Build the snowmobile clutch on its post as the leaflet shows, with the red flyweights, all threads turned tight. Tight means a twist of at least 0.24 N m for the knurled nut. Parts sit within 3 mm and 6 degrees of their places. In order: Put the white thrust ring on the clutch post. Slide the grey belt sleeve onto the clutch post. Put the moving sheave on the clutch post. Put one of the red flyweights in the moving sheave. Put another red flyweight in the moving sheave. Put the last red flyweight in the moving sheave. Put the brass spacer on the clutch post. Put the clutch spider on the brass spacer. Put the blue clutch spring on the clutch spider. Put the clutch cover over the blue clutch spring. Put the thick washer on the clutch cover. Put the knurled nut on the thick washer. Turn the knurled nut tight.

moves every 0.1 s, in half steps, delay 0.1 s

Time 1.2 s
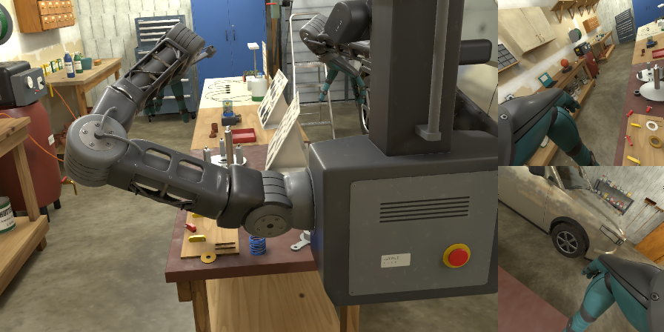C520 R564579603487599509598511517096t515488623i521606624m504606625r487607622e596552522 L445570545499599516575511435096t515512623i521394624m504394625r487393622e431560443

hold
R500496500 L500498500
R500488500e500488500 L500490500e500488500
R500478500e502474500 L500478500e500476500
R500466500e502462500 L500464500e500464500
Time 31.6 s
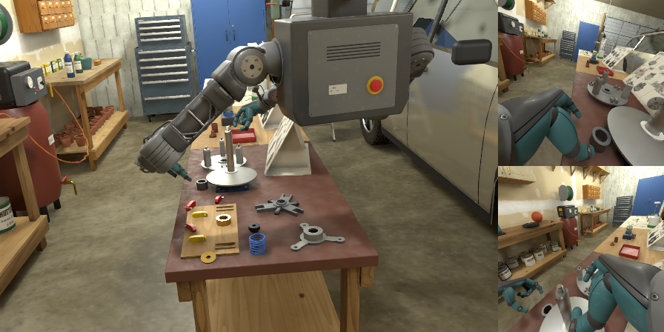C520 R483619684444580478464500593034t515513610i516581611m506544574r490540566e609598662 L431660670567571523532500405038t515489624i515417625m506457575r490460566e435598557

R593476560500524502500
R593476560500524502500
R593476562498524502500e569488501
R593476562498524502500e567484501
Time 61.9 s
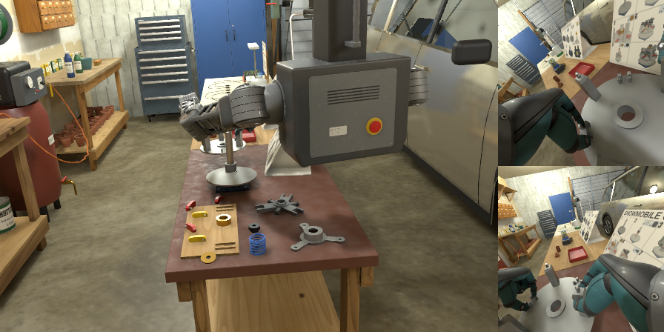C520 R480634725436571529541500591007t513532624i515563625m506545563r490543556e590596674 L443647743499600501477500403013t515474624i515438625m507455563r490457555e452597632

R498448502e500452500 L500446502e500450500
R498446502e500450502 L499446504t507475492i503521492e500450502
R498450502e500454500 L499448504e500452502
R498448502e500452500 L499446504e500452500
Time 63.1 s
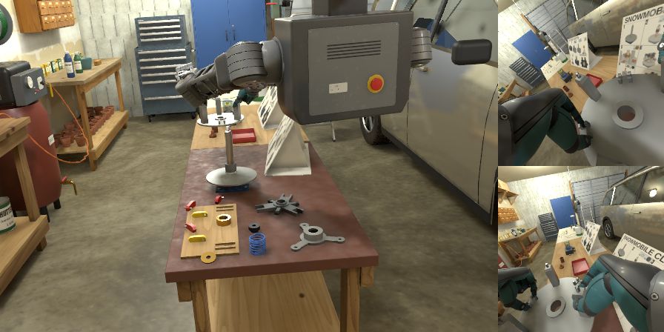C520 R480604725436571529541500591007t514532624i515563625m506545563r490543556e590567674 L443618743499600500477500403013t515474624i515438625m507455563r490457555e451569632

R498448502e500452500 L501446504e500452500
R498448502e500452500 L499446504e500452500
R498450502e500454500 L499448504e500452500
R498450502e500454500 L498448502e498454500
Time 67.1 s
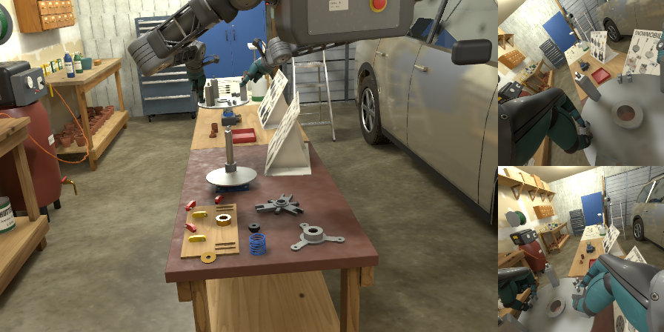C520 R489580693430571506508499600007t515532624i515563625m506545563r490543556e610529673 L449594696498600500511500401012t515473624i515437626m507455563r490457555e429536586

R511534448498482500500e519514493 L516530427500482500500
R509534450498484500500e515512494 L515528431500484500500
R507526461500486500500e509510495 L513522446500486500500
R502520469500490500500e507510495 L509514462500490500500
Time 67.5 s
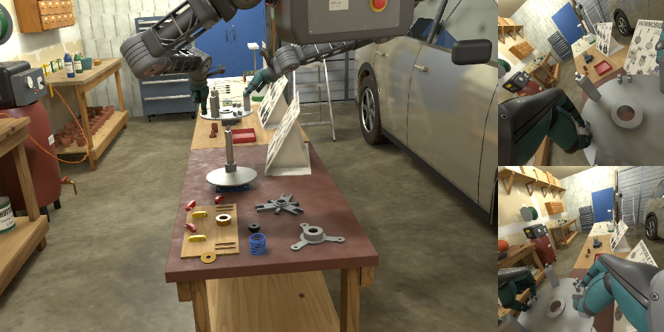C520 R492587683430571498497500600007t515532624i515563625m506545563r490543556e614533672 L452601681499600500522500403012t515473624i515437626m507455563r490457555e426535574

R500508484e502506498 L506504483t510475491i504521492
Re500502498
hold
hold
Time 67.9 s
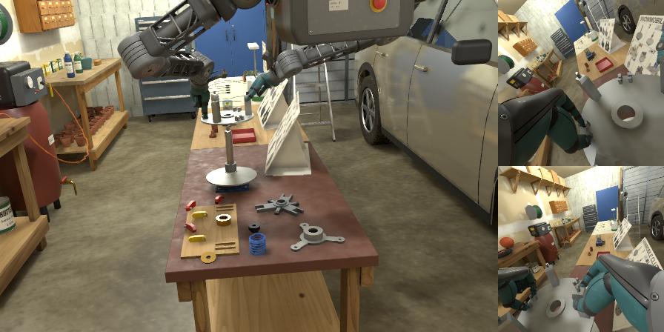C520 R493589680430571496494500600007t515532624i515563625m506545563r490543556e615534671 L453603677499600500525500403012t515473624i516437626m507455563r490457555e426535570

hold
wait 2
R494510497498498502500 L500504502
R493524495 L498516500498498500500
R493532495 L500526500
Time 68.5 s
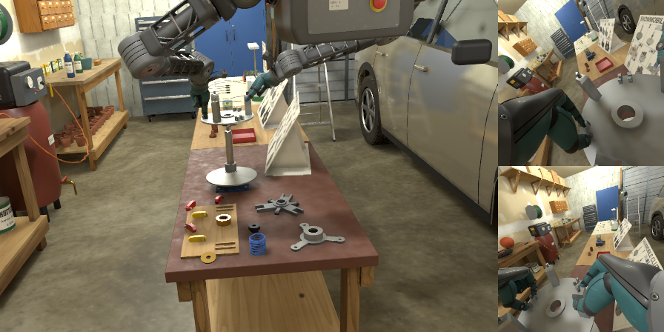C520 R493590680430571496494500600007t515532624i515563625m506545563r490543556e615534671 L453604677499600500525500403012t515473624i516437626m507455563r490457555e426535570

R494530497e491516491 L501524504
R494522501500500502500e491510495 L501518508500500500500
R494514499e493508495 L501510508
R496508499e493506495 L503504506
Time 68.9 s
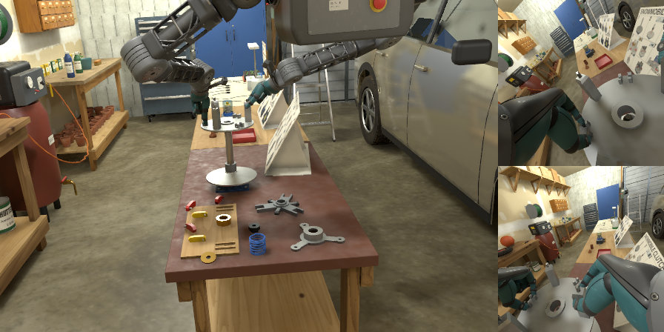C520 R492597680429571495493500600007t515532624i515563625m506545563r490543556e614538669 L452610676498600499526499403012t516473624i516437626m507455563r490457555e427537571

R495504495e494506497 L502502502
R495504495e494504497 L503502504
R496506497e494506497 L503502506
R496510499e493506495 L503504506
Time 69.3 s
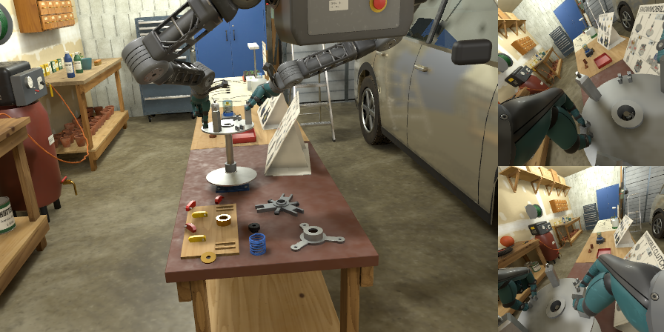C520 R492599679429571495493500600007t515532624i515563625m506545563r490543556e614539668 L452612676498600499526499403012t516473624i516437626m507455563r490457555e428538571

R496512499e493508495 L503508506
R494506499e494506497 L501502506
Re494504499
hold
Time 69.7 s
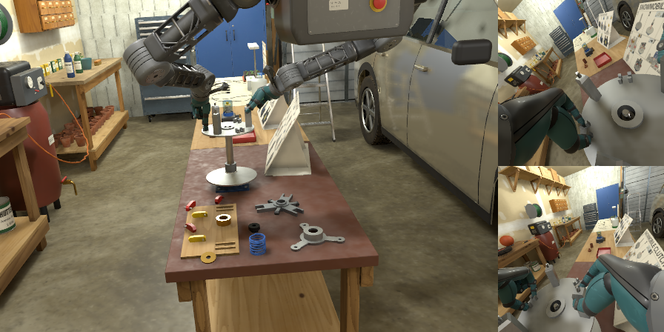C520 R492601680429571495493500600007t515532624i515563625m506545563r490543556e614540668 L452614676498600499526499403012t516473624i516437626m507455563r490457555e429539571

R496496497
R496500497 L503496506
R496512497 L503508504
R496526499 L503524504
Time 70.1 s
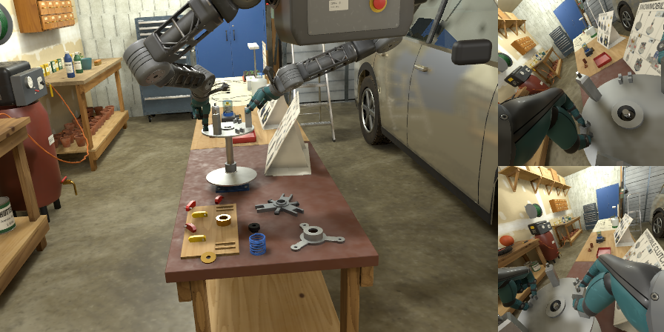C520 R492602679429570495493500600007t515532624i515563625m506545563r490543556e614540668 L452615677498600499526499403012t516473624i516437626m507455563r490457555e429540571

R496542497e488520483 L503538504t510476491
R496552497e485522482 L503546506
R496556497e486532474 L501552504
R496558497e493548461 L503556504
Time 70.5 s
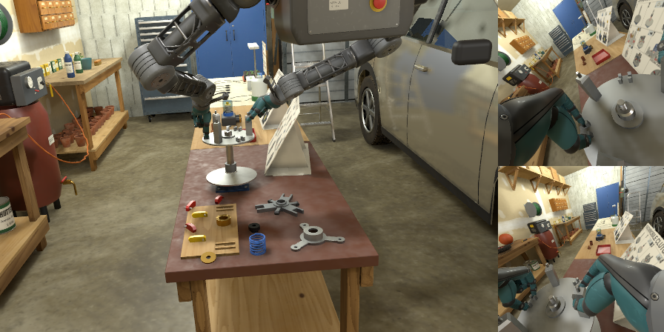C520 R492609680429570495493500600007t515532624i515563625m506545563r490543556e612543665 L452622676498600499526499403012t516473624i516437626m507455563r490457555e431543572

R496560497e495558448 L503558504
R496560497t508523492e492550453 L503556506
R496550497e485534466 L501546506
R496536497e485520478 L501534506
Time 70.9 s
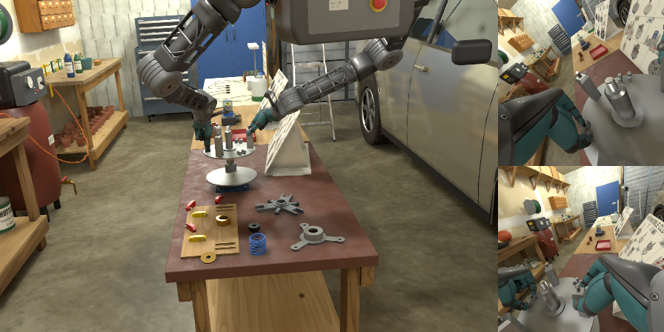C520 R492623680429571495493500600007t515532624i515563625m506545563r490543556e611553656 L452637676498600499525499403012t516473624i517437626m507455563r490457555e436548573

R495524495e488512485 L501522504
R494516497e488510489 L503514504
R494512497e494510489 L501510504
R496510497e496512486 L501508506
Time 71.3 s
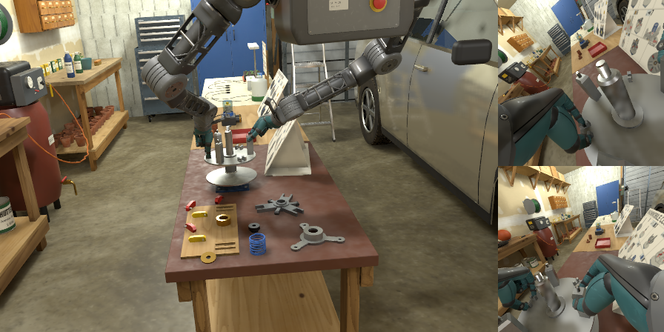C520 R492629680429570495493500600007t515532624i515563625m506545563r490543556e609556653 L452642676498600499525499403012t516473624i517437626m507455563r490457555e439551575

R496506497
hold
L503496504
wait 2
R493502495t504512497i502488496 L503500504t505487497i500511497
Rt501500500i500499500 L503498504t501500500i500501500
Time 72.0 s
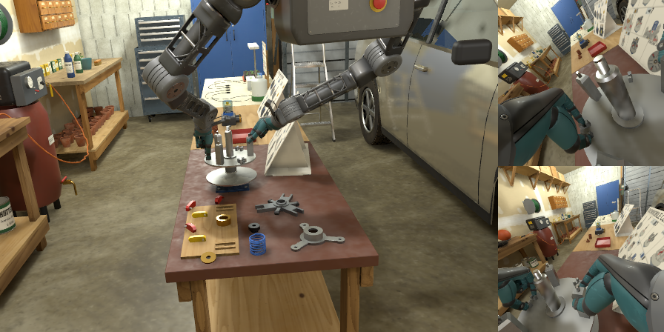C520 R492630680429570495493500600007t515532624i515563625m506545563r490543556e609557651 L452643677498600499525500403012t516473624i517437626m507455563r490457555e439552575

R495500495t500498500i500502500 Lt500502500i500498500
Rt500496500i500504500 Lt501503500i501496500
Rt500489500i500510500m500500502r500499502 Lt501508499i500489499m500501503r500501502
Rt500488500i500513500m500499507r500499505 Lt501509500m500501507r500501505
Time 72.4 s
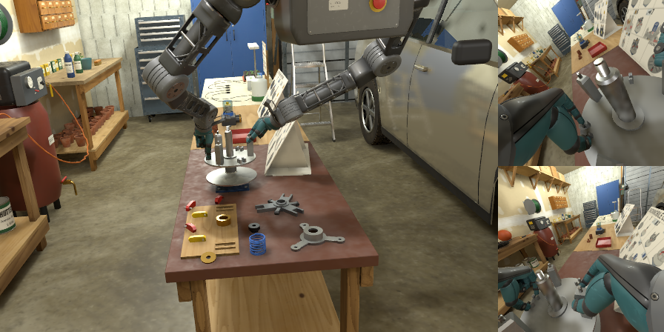C520 R491630679429570495493500600011t515530625i515566626m506545563r490543556e609557651 L453643677498600499525500403017t515476624i516434626m507455563r490457555e439552575

Ri500507500m500498508r500499505 L498500498500500502500t500506500i499493500m500502507r500501506
R502496500t500497500i500501500m500499507r500499505 L498496498t499500500i499498500m500500506r500501505
R502478500m500500505r500499505 L500476498t499498500m500500505r500501505
R500454502r500499504 L500454500r500502504
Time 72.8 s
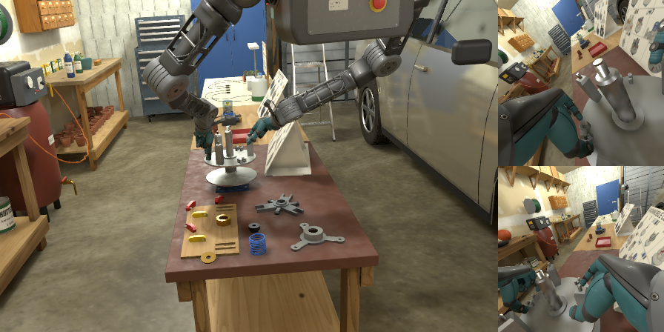C520 R492630679429570495493500600027t515518625i515577626m506543571r490541562e609557651 L453642677498600500526500403028t516484624i516424626m507457571r490458562e439552575

R498438502e518478528 L497442496500496500500r500501503
R500430502e518474532 L492446487500492498500
R506418503500502500500e527470533 L483470466500480498500
R517408506500504500500e535468534 L475496449502470498500
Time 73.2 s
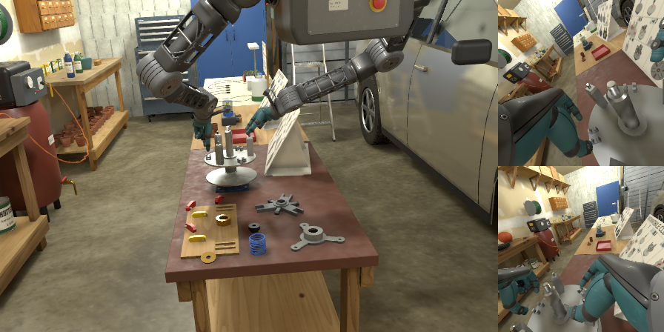C520 R492618679429570495493500600026t515518625i515576626m506543574r490541566e612553656 L452632676498600500528500404027t515482624i515424625m507457574r490460566e435548572

R550426515500508500500e556472527 L471516437502464498500
R584458527500514498500e577480514 L467520436503462496500
R603482533500518498500e587486500 L467522436503460496500e500494458
R605490532498520500500e586486495 L469522434502460498500
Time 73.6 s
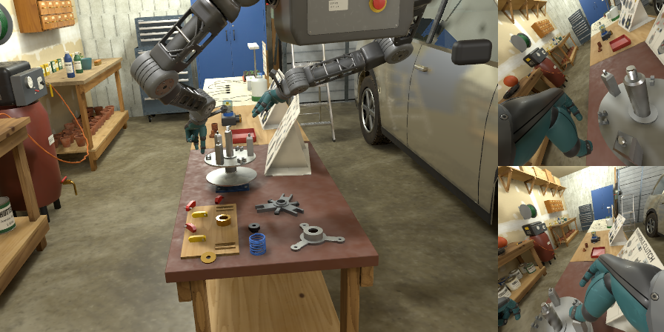C520 R501604682429571500499500600026t515518625i515576626m506543574r490541566e624548661 L446633665500600501550501414027t515482624i515424625m507457574r490460566e435547562

R607494534498520500500e586484491 L469520434502460498500
R608494536500520498500e583480487 L473522433502460498500
R607494534500520498500e580478483 L481522432502460498500
R607496534500520498500e578474481 L489522433504460497500
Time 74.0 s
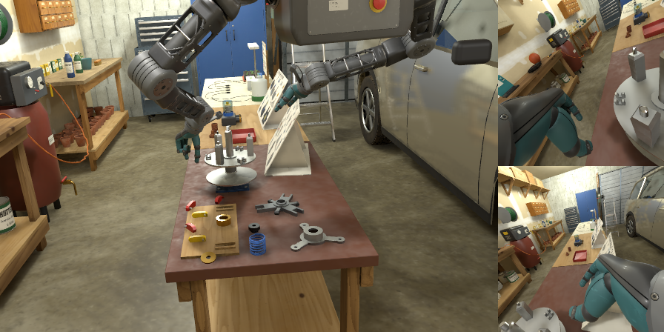C520 R524602690430571509514501599026t515518625i515576626m506543574r490541566e641544659 L440638651502600503573500431027t515482624i515424625m507457574r490460566e435546554

R607496534500520498500e574472480 L499522430504460497500
R605494534500520500500e572468478 L507522428504460499500
R605494534500520500500e569466477 L513522430502460500500
R610494536500520498500e565464475 L515524429502460500500
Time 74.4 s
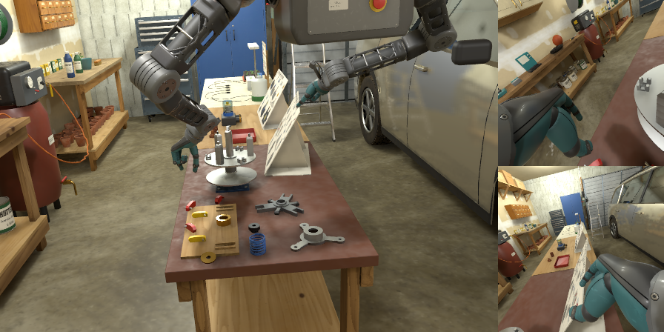C520 R546601697433572519528501596026t515518625i515576626m506543574r490541566e657539655 L439642637503600506589500455027t515482624i515424625m507457574r490460566e439547546

R607494534500520498500e561462474 L512522428504462499500
R607494534500520498500e557460472 L512522428504462499500
R605494534500520498500e553460473 L514522427504460499500
R608494536500520498500e551460471 L515522429504460499500
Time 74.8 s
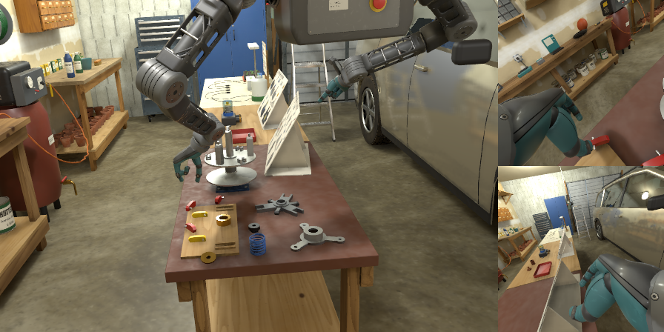C520 R565600703436572527539501592026t515518625i515576626m506543574r490541566e670531650 L441646624502600509598501478027t515482624i515424625m507457574r490460566e444549539

R605494534500520498500e547458472 L514522427504460499500
R605494534500520498500 L514522427502460502500
R606492536500520498500 L514522427502460502500
R608494536500520498500 L517522429504460501500
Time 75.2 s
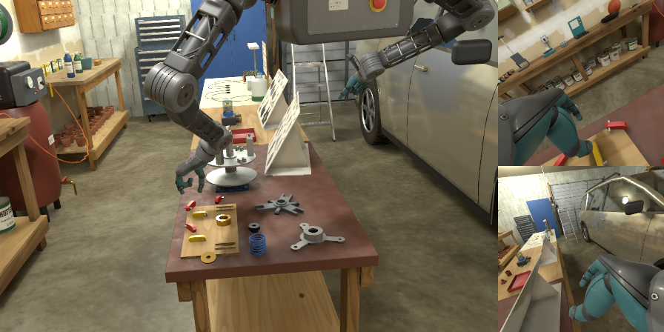C520 R590599712442573536553500585026t515518625i515576626m506543574r490541566e679522644 L444651607498599512599500510027t515482624i515424625m507457574r490460566e451551532

R605494534498520500500 L514522427504460501500
R601494533500520500500 L514522427504460501500e535506475
R584494527500516498500 L513522430502462502500e531504478
R559496518500512498500 L511520432502462502500e533504477
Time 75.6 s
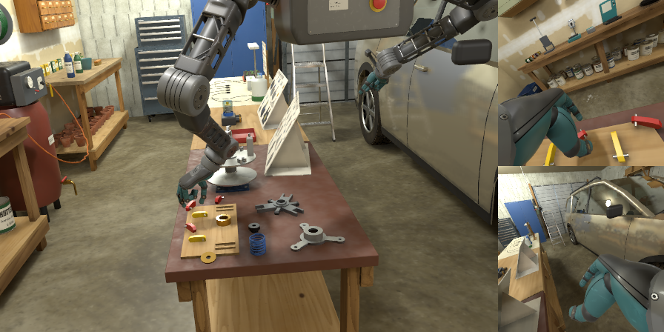C520 R612597719448574543565501576026t515518625i515576626m506543574r490541566e686515638 L447656593494599514593500538027t515482624i515424625m507457574r490460566e459552525

R532496512 L511518444502468502500e530502482
L511512458502478502500
R500500500 L503506479502488502500
L501502494500496500500
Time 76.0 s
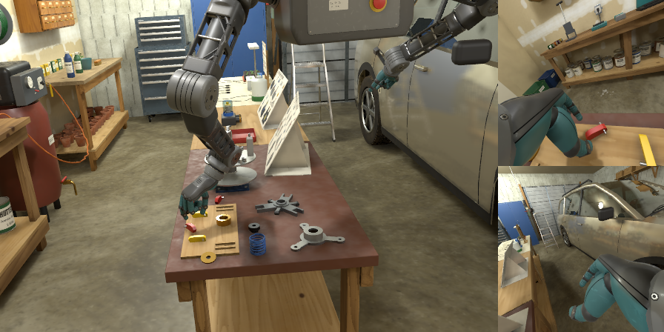C520 R621597722451574546569500573026t515518625i515576626m506543574r490541566e687512636 L449659581490598514582500557027t515482624i515424625m507457574r490460566e465553521

L500500500
hold
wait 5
R502502498
R504502497
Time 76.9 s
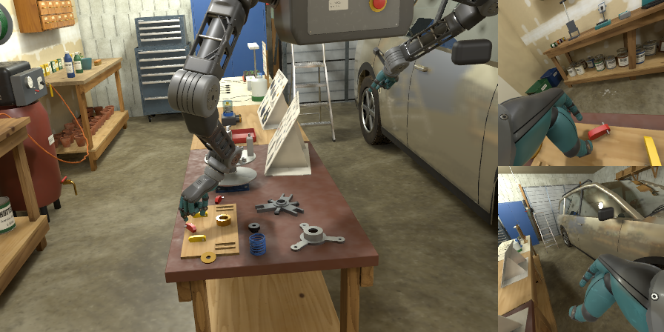C520 R621597722451574546569500573026t515518625i515576626m506543574r490541566e687512636 L449659580490598514581500559027t515482624i515424625m507457574r490460566e466553521

hold
hold
L498504502i500501500
L493516507t500496500i500505500
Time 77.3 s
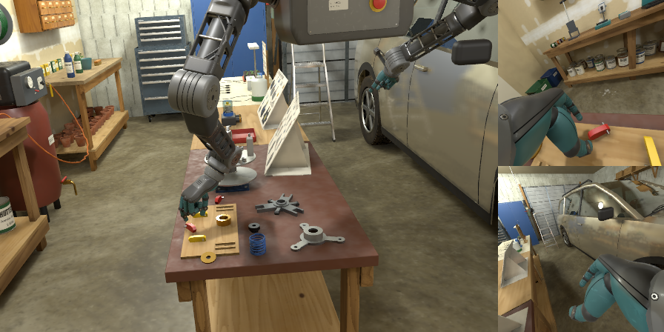C520 R621597721451574546569500573026t515518625i515576626m506543574r490541566e687512636 L449659580490598514581500559027t515482624i515424625m507457574r490460566e466553521

L485532512
L482538515t500496500i500505500
L484538514t500501500i500501500
L491530509t500494499i500506499m500500499r500500499
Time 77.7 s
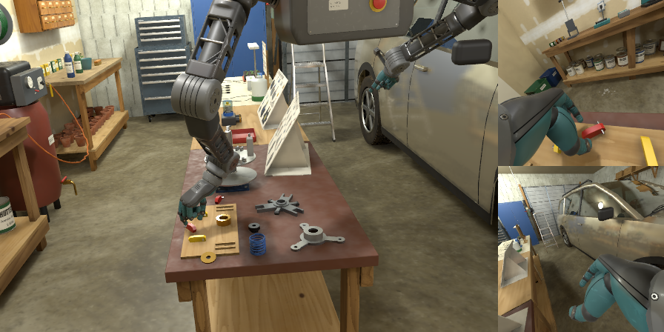C520 R621597721451574546569500573026t515518625i515576626m506543574r490541566e687512636 L447664582490598514581500559021t515479624i515429625m507457574r490460566e467556525

L497522504t500497500i500501500m499500500r500501500
Lt501493499i501507499r500500499
L498504500t500502500i500499500m500500501r500500501
Lt499502501i499498501
